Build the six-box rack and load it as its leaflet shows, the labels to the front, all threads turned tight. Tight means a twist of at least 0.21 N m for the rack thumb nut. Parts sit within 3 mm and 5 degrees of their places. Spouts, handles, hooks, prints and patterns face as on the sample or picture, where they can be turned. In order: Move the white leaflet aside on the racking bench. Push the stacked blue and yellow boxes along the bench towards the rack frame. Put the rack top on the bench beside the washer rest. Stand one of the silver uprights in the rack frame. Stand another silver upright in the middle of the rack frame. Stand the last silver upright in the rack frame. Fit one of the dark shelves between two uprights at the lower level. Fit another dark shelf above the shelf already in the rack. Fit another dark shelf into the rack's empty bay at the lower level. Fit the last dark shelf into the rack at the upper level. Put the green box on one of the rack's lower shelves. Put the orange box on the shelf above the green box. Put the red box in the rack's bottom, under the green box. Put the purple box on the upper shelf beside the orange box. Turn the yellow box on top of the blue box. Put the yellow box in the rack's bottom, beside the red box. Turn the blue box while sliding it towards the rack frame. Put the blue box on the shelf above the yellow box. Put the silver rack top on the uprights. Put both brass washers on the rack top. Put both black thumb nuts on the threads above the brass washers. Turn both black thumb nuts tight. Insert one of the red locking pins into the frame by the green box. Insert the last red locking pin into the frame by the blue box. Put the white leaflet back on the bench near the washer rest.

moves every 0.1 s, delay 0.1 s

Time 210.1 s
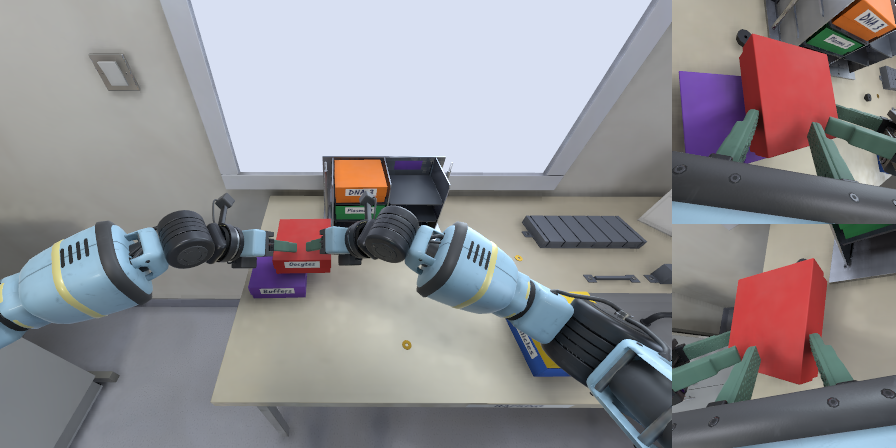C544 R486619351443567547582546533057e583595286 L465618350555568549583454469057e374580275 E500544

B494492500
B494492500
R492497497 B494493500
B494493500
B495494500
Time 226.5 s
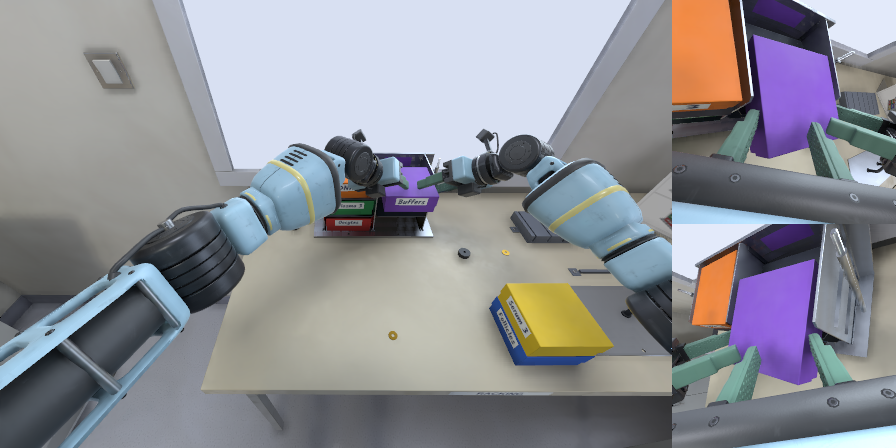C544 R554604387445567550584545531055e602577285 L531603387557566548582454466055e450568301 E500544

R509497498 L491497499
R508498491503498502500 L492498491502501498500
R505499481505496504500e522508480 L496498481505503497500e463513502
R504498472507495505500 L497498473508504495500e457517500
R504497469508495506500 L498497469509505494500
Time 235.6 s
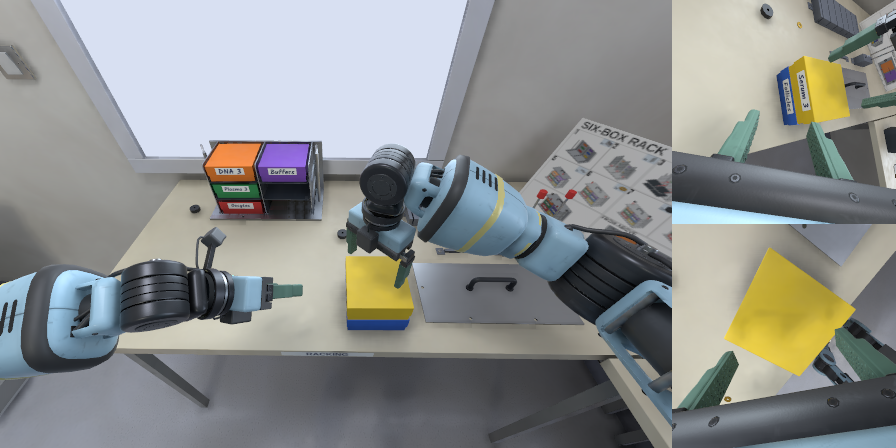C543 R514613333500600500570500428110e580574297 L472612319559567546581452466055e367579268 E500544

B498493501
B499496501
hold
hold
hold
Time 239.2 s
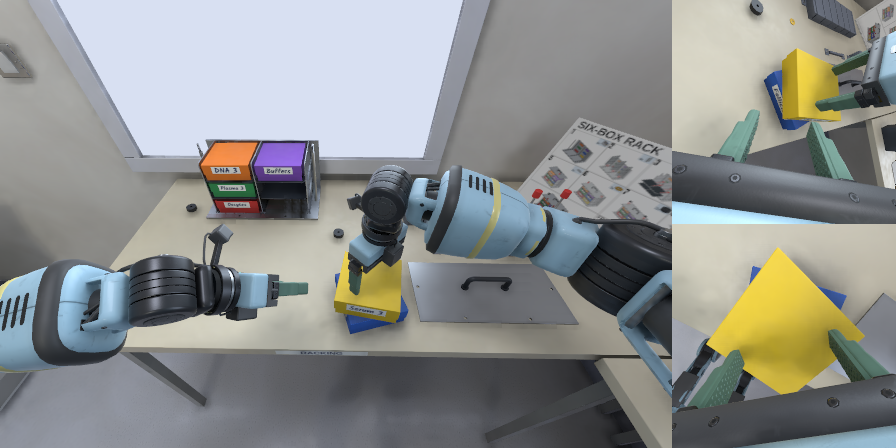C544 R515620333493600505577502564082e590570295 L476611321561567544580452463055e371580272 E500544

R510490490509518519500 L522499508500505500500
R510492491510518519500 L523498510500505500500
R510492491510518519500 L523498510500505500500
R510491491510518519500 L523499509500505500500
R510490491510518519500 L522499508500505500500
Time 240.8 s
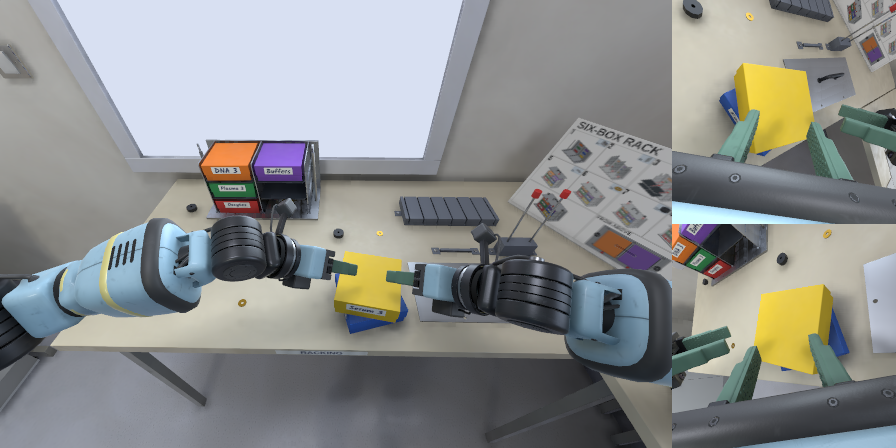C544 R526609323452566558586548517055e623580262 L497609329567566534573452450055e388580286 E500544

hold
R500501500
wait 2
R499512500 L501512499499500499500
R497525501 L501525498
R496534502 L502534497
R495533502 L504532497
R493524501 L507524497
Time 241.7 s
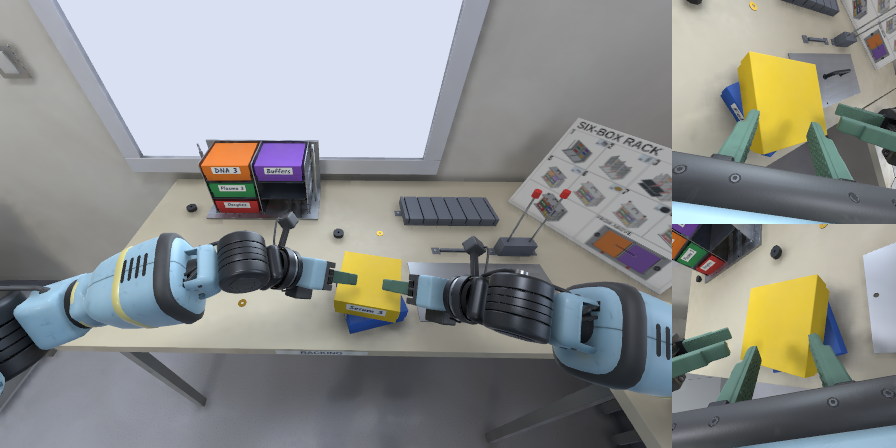C544 R525620324452566557586548517055e621586260 L498620328567566533572451451055e389587284 E500544

R491513501 L509512497
R490505502 L510504498
R489502502 L510502497
L510501497
L509501497
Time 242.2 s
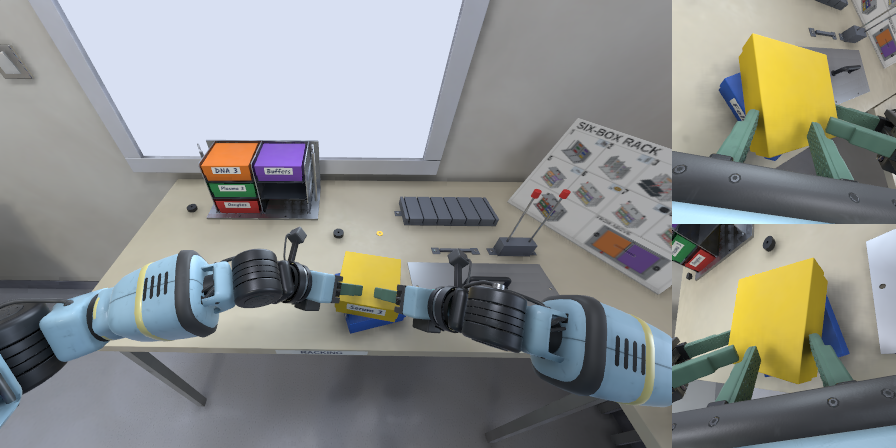C543 R522625325454567558587546515057e618590262 L501625328566567535574453452057e392590284 E500544

R491501501
hold
R491499501 L508500497
R491492502e498496506 L507492498
R488485504500497503500e497493510 L505485500
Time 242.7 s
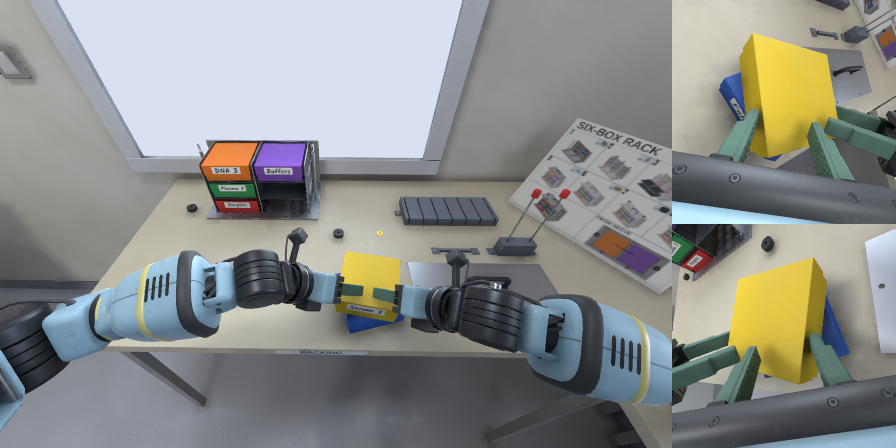C543 R522625324455568558588546514057e617589263 L501624328565567535574453452057e392590284 E500544

R480482511501496503500 L497482507500501497500
R471485517501495503500 L487486513500500497500
R462489524501494503500 L478490519500499497500e484486498
R457491529501494503500 L473492524500498497500e482485496
R456494530501493503500 L472496525500498497500e483488494
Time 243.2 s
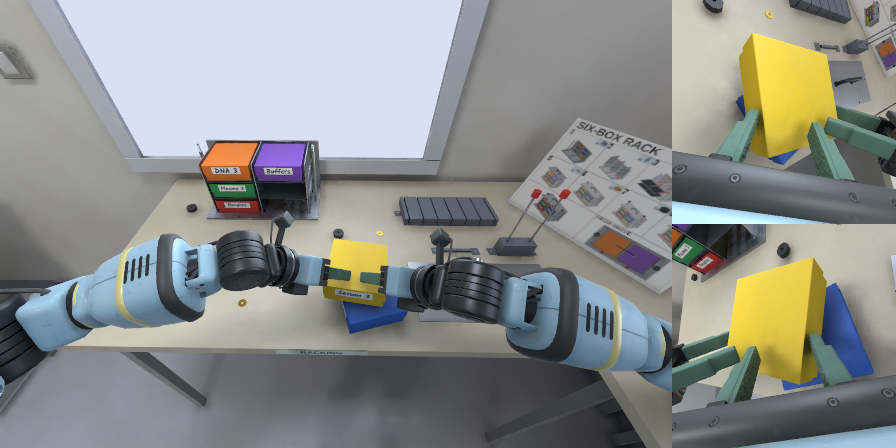C544 R512619333453568556587546518057e607589275 L491618336563568538576454455057e385582283 E500544

R456496530502493503500 L472498525501498497500
R456501529502493503500 L472503525501498497500
R456504529502494503500 L472506525501498497500
R456507529501494503500e461499520 L473510525501498498500
R457510527501494503500e461498518 L474513524501498498500
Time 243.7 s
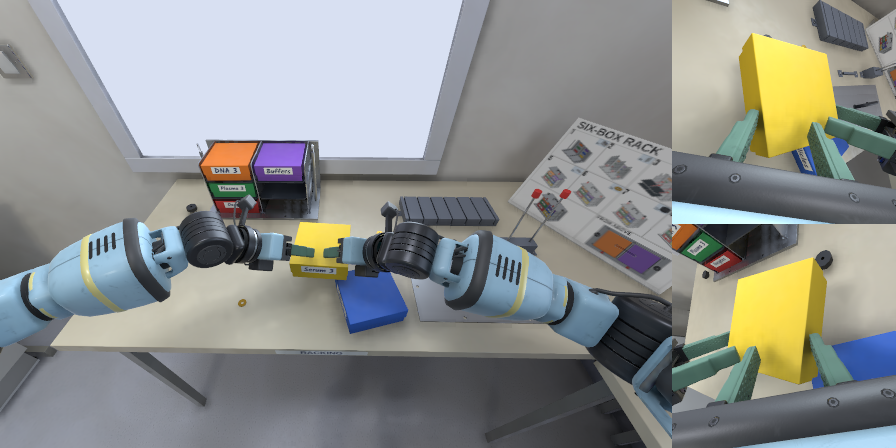C544 R493621350448567553585545526057e588589287 L471620351560567543579454461057e378579279 E500544

R460511525502494503500e462499514 L477513523501499497500
R464511521502494503500 L481513519501499497500
R470506516 L487509515
R476503511501497503500 L494507510500500498500
R484499505501497503500 L501502504
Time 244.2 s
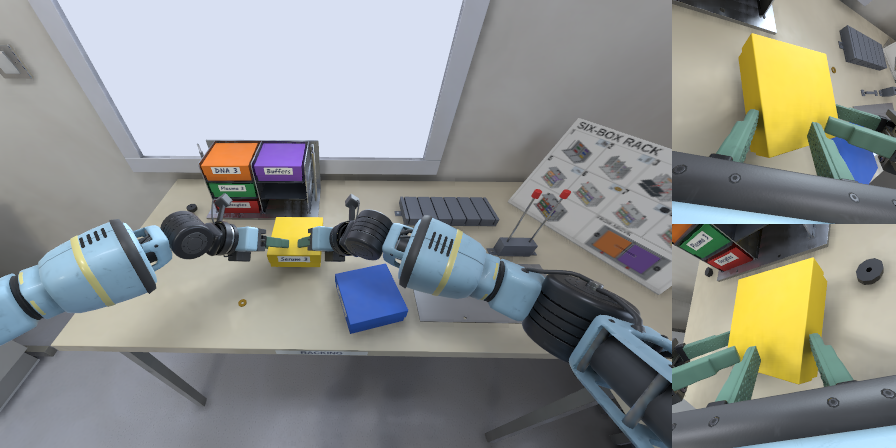C544 R479628363445567550584545531057e572589293 L457628362558566547581454464057e377580278 E500544

R489497500
hold
L509499498
hold
hold
B502501500
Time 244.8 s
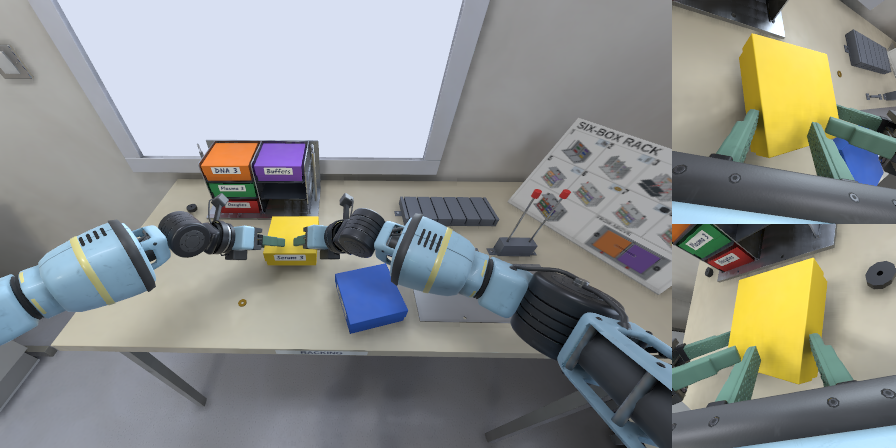C544 R477629364445567550583545532056e571589293 L456628363558566548582454465057e377580278 E500544

B504502500
B505503500
B505504500
B506505500
B507505500
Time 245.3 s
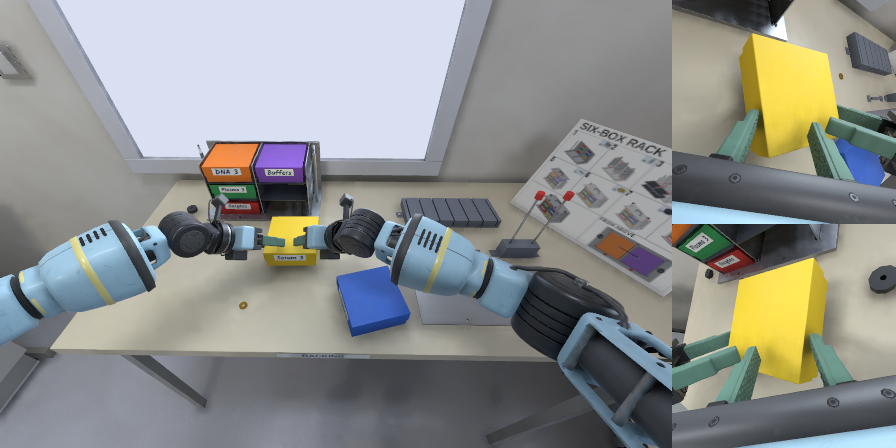C544 R477629364445567550583545532056e571589293 L456628363558566548582454465057e376580278 E500544

B508505500
B509505500
B509505500
B509506500
B508506500
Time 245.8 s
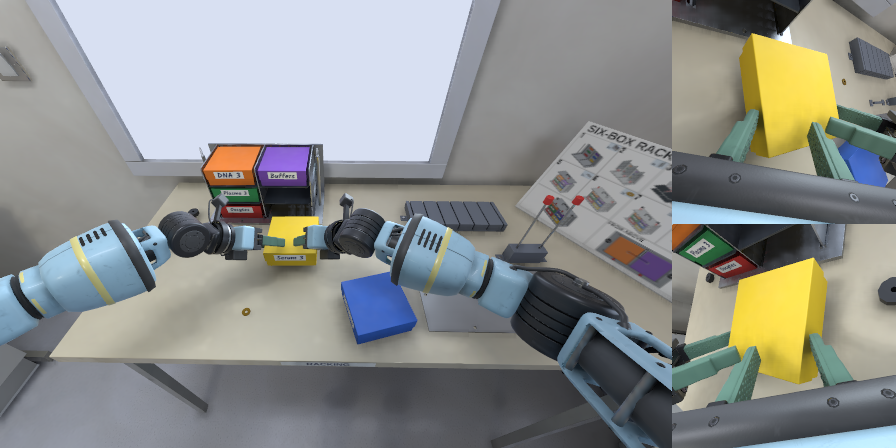C544 R477629364445567550583545532056e571589293 L456628363558566548582454465057e376580278 E500544

B508505500
B507504500
B507504500
B506504500
B504503500
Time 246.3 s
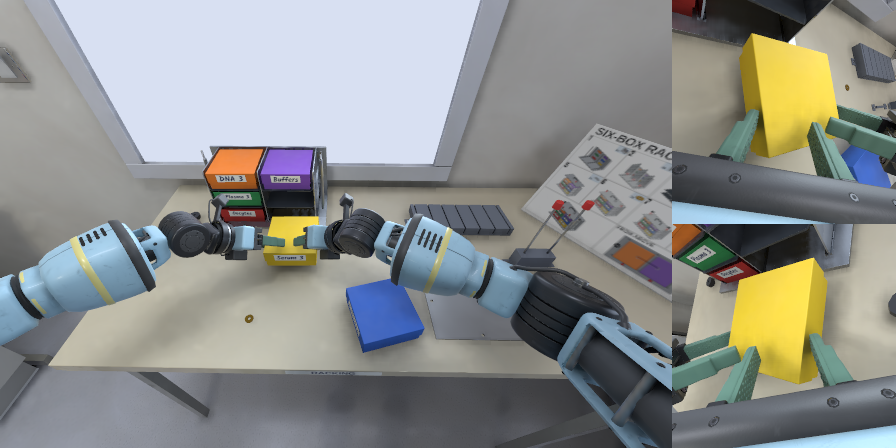C544 R477629364445567550583545532056e571589293 L456628363558566548582454465057e376580278 E500544

B503502500
hold
hold
B501501500
B503502500
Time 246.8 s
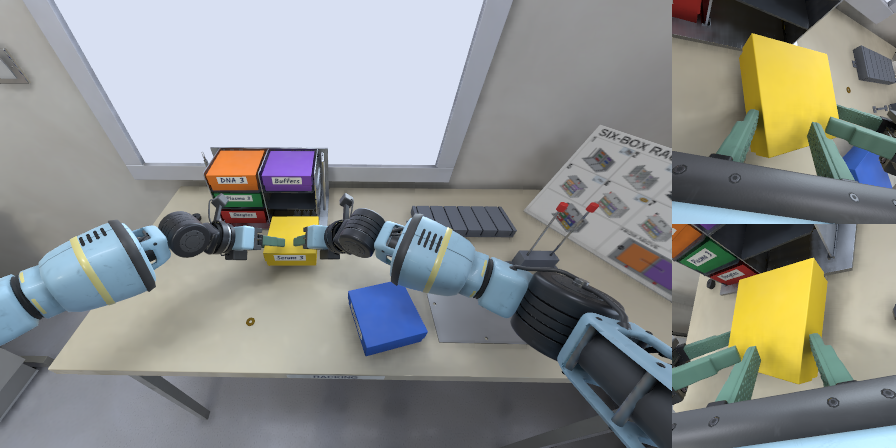C544 R477629364445567550583545532056e571589293 L456628363558566548582454465057e377580278 E500544

B505503500
B507504500
B508505500
B508505500
B508505500
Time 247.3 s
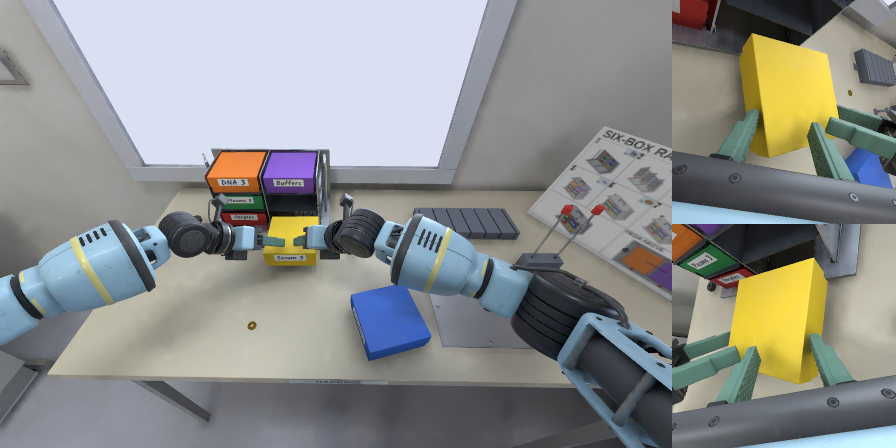C544 R477629364445567550583545532056e571589293 L456628363558566548582454465057e376580278 E500544

B508505500
B507505500
B506504500
B505503500
hold
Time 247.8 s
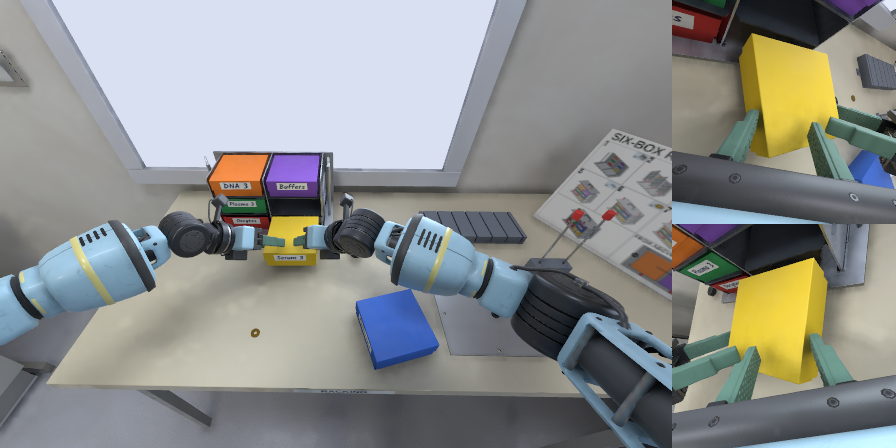C544 R477629364445567550583545532056e571589293 L456628363558566548582454465057e377580278 E500544

B501501500
hold
hold
hold
hold
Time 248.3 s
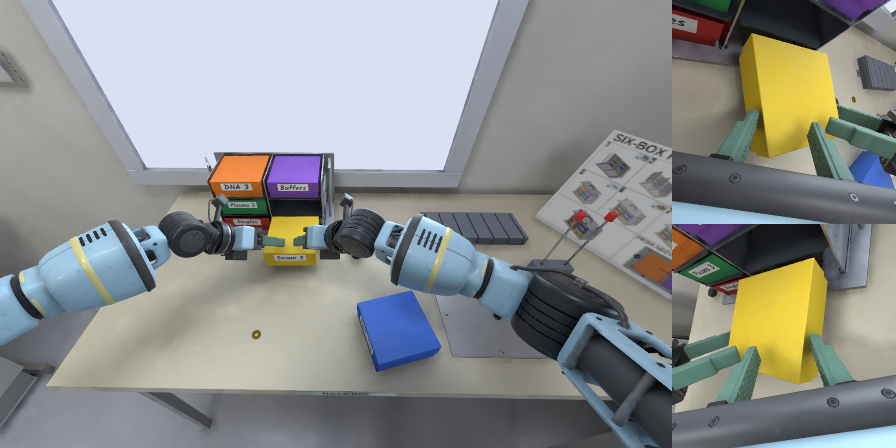C544 R477629364445567550583545532056e571589293 L456628363558566548582454465057e377580278 E500544

R492502498 L510504498
R492509498 L510511498
R492512498 L509514498
R491508499 L509510498
R491503498 L510505498
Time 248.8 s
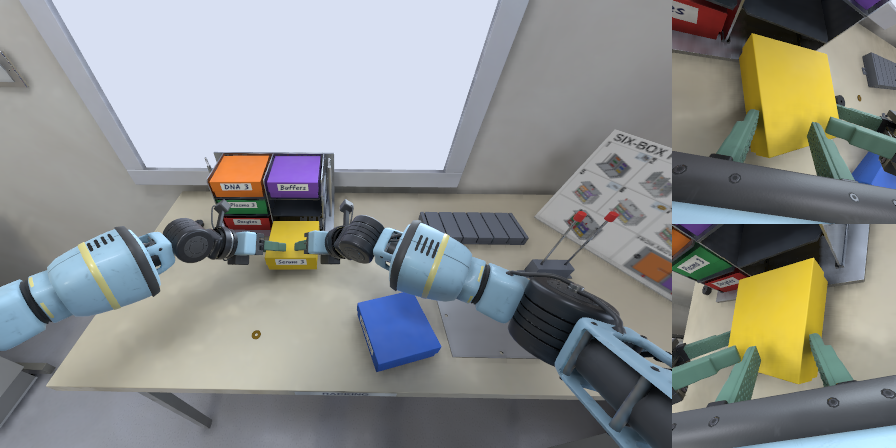C544 R477634364445567550583545532057e570591292 L456634364558566548582454465057e378582277 E500544

R492499498
hold
hold
R491495505500499504500 L509497505500503499500
R490494512 L508496512
R490494516 L508496516
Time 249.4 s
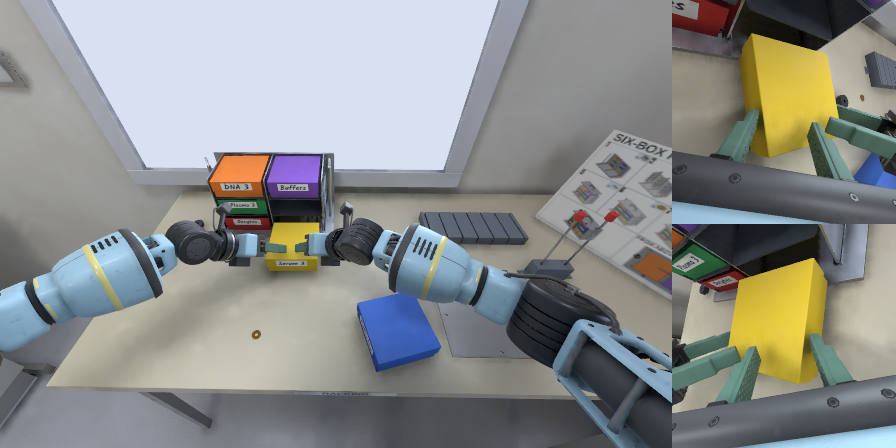C543 R477635366445566550583546531056e568591292 L456634366557567548582455465057e380582279 E500544

R491495516500498503500 L509498516
R491495520 L510498520500503498500
R491495525 L510498525
R491495528 L510498528500502498500
R491496528 L510499527
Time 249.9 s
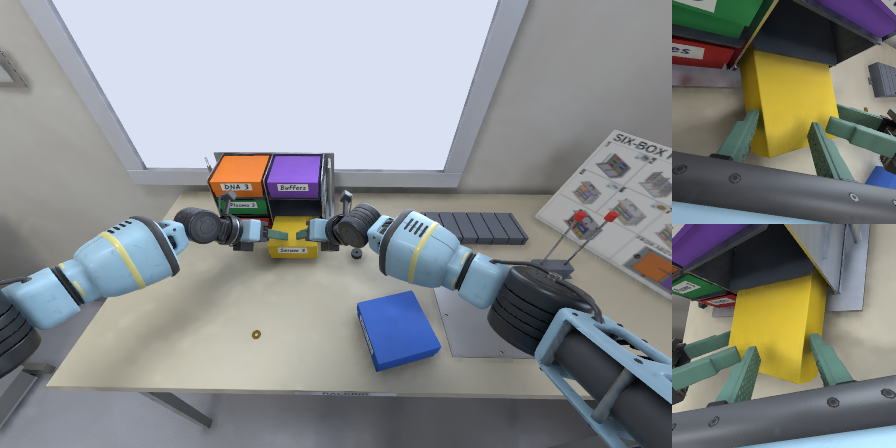C544 R477635378445567550583546531056e559586296 L456634378558567547582455465057e390583286 E500544

R491496524 L511500523
R491496518 L510501518
R490497509 L510501510
R490498502 L510501502
hold
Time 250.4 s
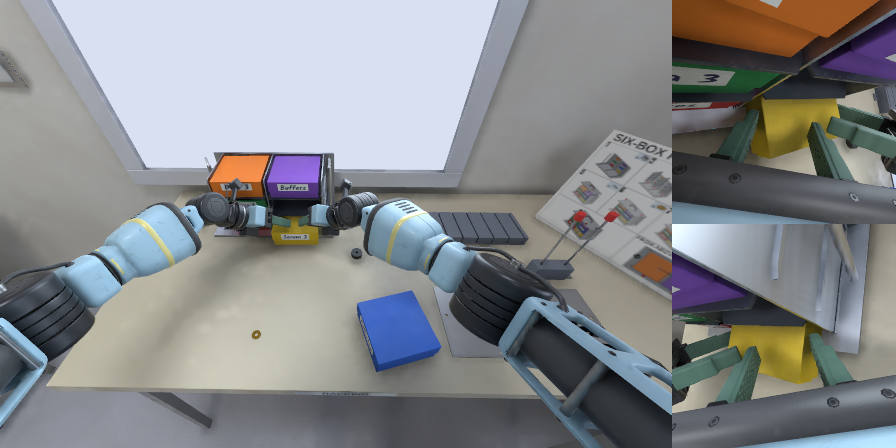C544 R478636388445567550583546531056e548583297 L456635388558567548582455465057e399584291 E500544

hold
R497499499500499502500 L505501498499502499500
R503500500500500500500 L500501499499501499500
R507500500 L495501499
R510498499 L492499498
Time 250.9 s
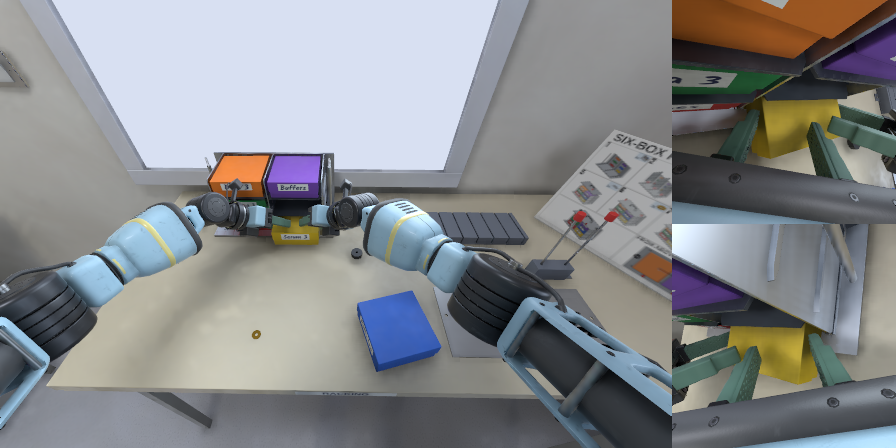C544 R479636388445567550584545531055e549584297 L456635388558567547582454465055e398585290 E500544

R508497491502499502500e528504500 L492496491503502498500e484500492
R505497481505497503500 L496496481505503496500
R504498472507495505500 L496497473507504495500
R502498469508495506500 L497496470508505494500
R496501471508495505500 L503500472507504494500
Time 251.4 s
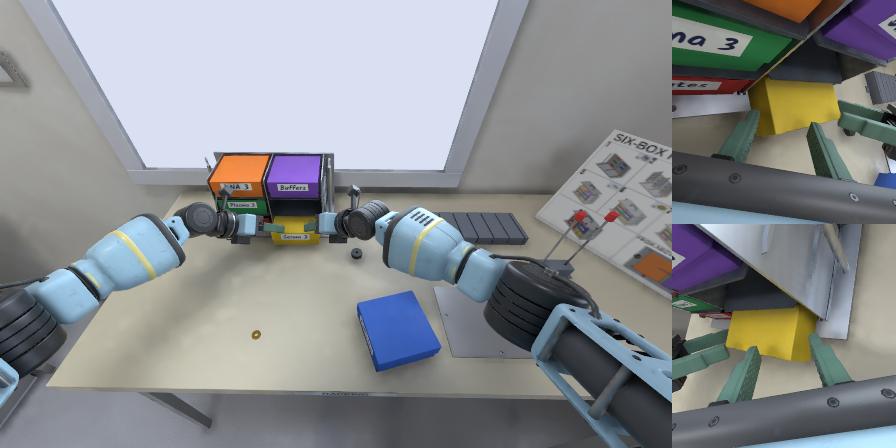C544 R482635379439560553579547538055e568590293 L452634379564559549577453457055e386588281 E500544

R488504477506496504500 L510504478505503496500
R484507487503498502500 L515507488503502498500
R483508496 L517508495
R489505500 L512505499
R496502500 L504502500
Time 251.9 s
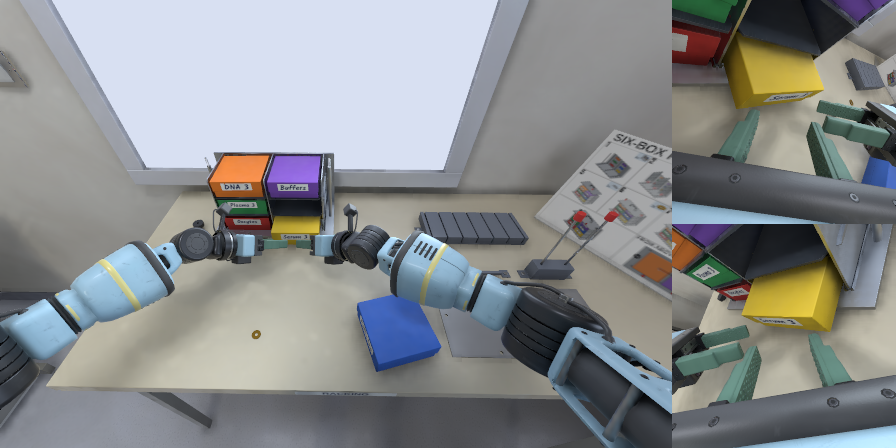C544 R475638371434553554576547545055e567595290 L459637371568553550573452451055e385592277 E500544

hold
hold
hold
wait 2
R501499500
hold
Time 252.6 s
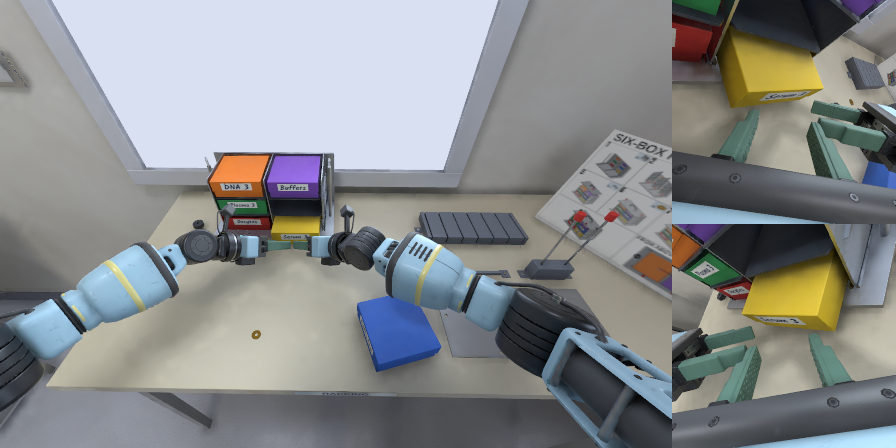C544 R475638371435553554576547545055e567595290 L459637371568553550573452451055e385592277 E500544

hold
hold
R500499508501500501500 L497498505
R500498517 L494496512
R500498522 L496497519501499500500
R500499524e481484511 L499500523
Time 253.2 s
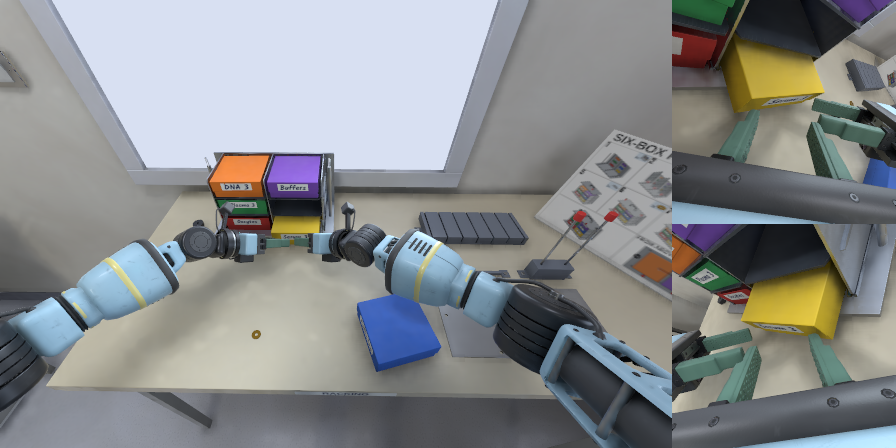C543 R475638376434552554575547546055e563592293 L457636374568552551573452451055e388592279 E500544

R500499524 L500500524500500500500
R501499521 L501500520
R500499511 L501500511
L500500504
hold
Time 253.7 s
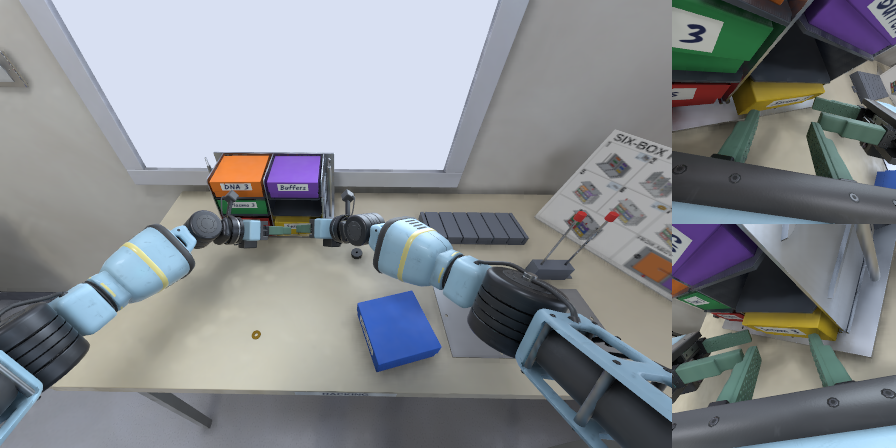C544 R476637385434552554575547545055e555588295 L458636384568552551573452451055e395592284 E500544

hold
hold
hold
R500500504 L499500504
R499500508 L499500507
R499500509 L499499509
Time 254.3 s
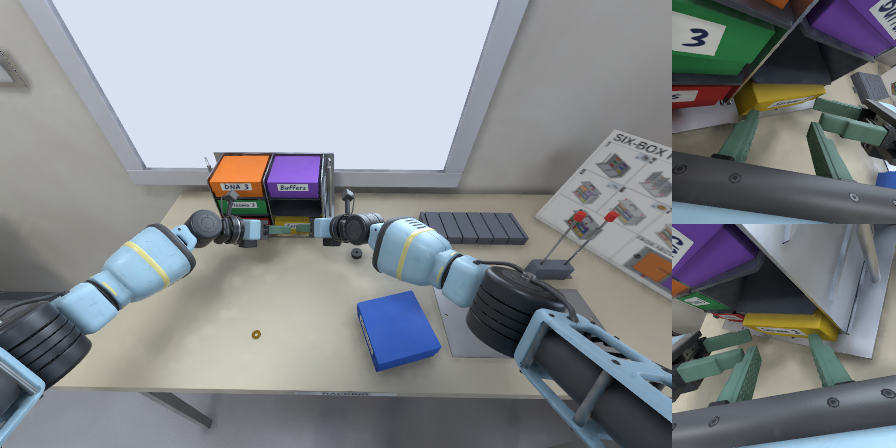C543 R476637386434552554575547546055e553588295 L457636385568552551573452451055e397592285 E500544

R499500508 L500500508
L500500505
hold
R500500501
hold
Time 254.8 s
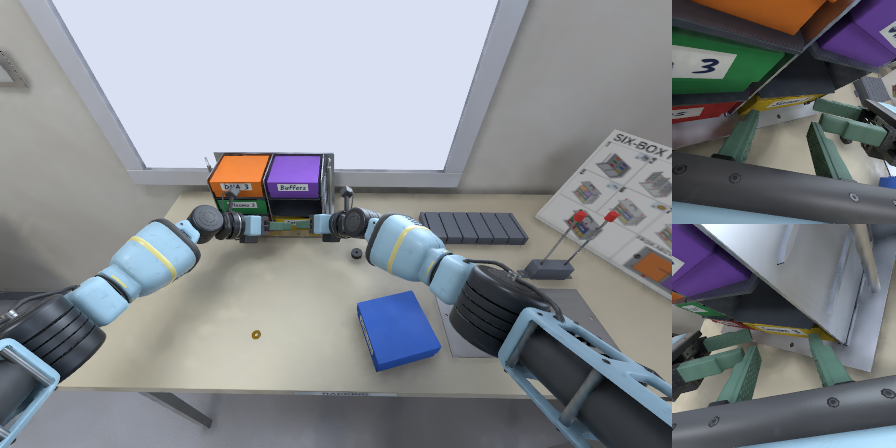C544 R475637389435552554576547545055e549587295 L457636387568552551573452451055e399592286 E500544

hold
R503497491 L497497489e483496493
R506495480500500500540 L495495478
R510496474497501499540 L497494473
R511495475495503498540e535499499 L503495472499500501500
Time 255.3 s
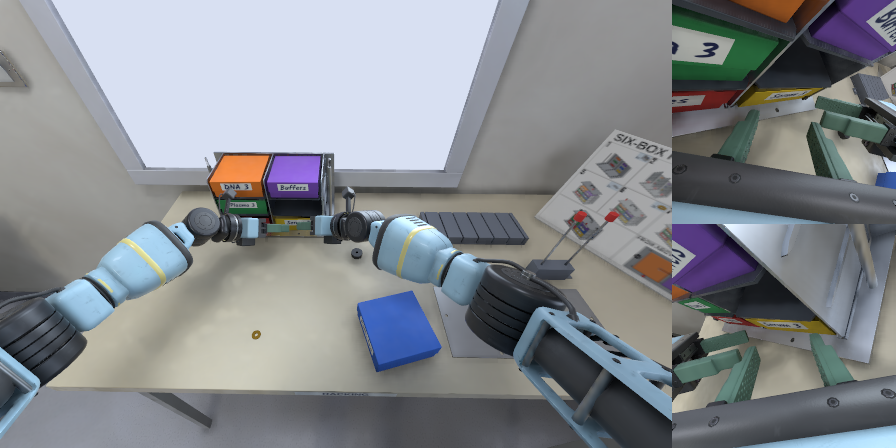C544 R477636383435553554576547545072e561587295 L456634381568552551573453451055e390591282 E500544

R513494477495504497531 L504496473
R516493475492506496500 L507496470498499500500
R524490469488510494500 L514495460497499500500
R531487463485513492500 L519493453497499501500
R534487460483514491500 L521494450497499501500
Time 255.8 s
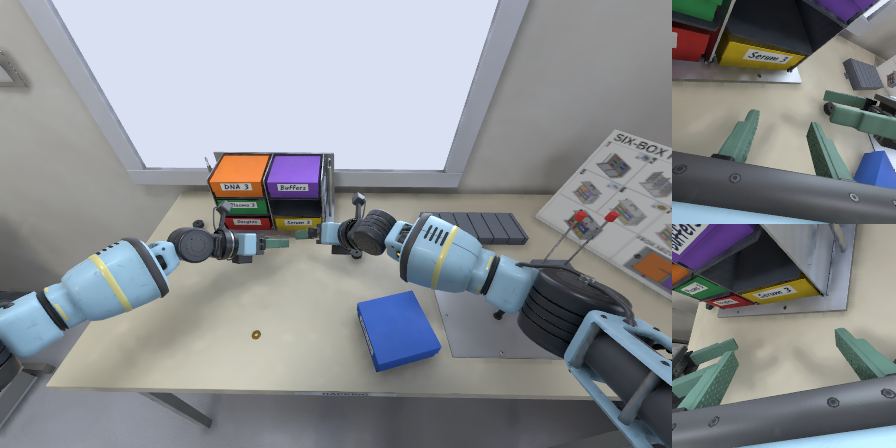C544 R487631368446566553584547527110e579587292 L460632363566555551575452454055e377586274 E500544

R534488459482514491500 L521494450496499501500
R534490459481514490500e521486499 L520495450496499501500
R534493457481514490500e518485500 L520494451497499501500
R534496456481514490500 L521493452497499501500e497510487
R535499456480514490500 L521493451497499502500e500511489
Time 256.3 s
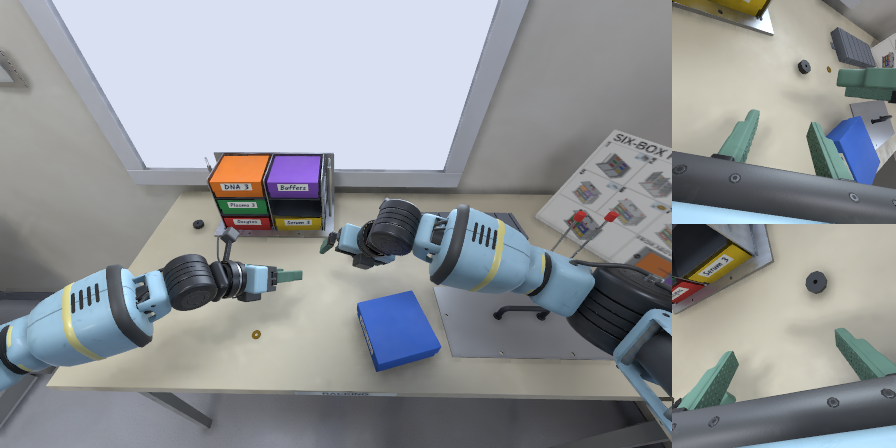C544 R505626346472588538593535490110e590581290 L471629336564560548577452459055e373590265 E500544

R535500456480514490500 L520494451496499502500e502513490
R533502456481514491500 L520495452496499501500e505515491
R532503457482514491500e513493496 L520494453497499501500e508517493
R528502461483512491500e512493497 L518494457497499501500e510517495
R522502469486509493500e508496497 L514496466498499501500e510514496
